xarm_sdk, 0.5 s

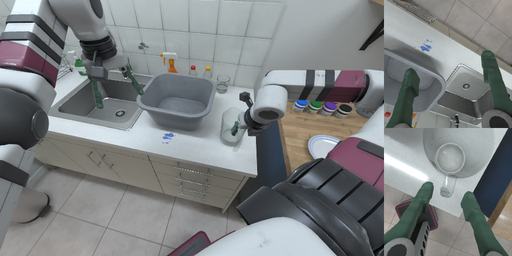R 322 -388 172, 31 -20 -93, -52 -85 0, 47. L 527 -51 332, 0 0 -100, 0 100 0, 100. Camera 116 -41 607, 55 -34 -76, -52 -85 0
right.set_servo_cartesian([322.0, -387.9, 171.7, 179.7, -21.7, -31.3])
right.set_gripper_position(402)
left.set_servo_cartesian([526.7, -50.9, 332.1, 179.9, -0.2, -180.0])
left.set_gripper_position(850)

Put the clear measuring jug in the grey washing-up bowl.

right.set_servo_cartesian([329.6, -392.7, 149.0, 179.7, -21.6, -31.2])
left.set_servo_cartesian([527.0, -51.2, 332.0, 179.9, -0.2, -180.0])
